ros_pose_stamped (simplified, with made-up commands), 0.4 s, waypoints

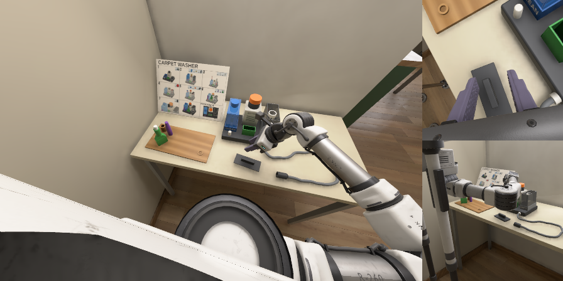R 630 -41 877, 13 47 -87, 96 -27 0, 42. Base. Camera 241 21 1379, 58 17 -80, 28 -96 0
pose: {position: {x: 0.6305, y: -0.0407, z: 0.8767}, orientation: {x: -0.770, y: -0.587, z: -0.201, w: 0.151}}
gripper: {position: 0.0417}
base: {forward: 0.0000, left: 0.0000, turn_left: 0.000}

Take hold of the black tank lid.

pose: {position: {x: 0.6062, y: -0.0550, z: 0.8352}, orientation: {x: -0.731, y: -0.638, z: -0.184, w: 0.161}}
